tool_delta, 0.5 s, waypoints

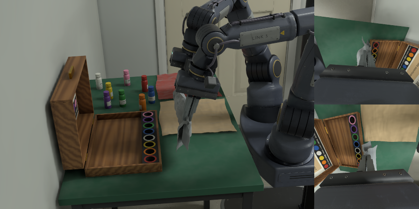R 44 551 1178, -30 95 -1, 95 30 4, 3. L 52 552 996, -29 96 -1, -96 -29 -5, 3. Base. Camera 734, -3 46 89, 100 6 0

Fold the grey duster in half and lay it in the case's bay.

R518470506511500500498 L481531506488500500497 B500500500
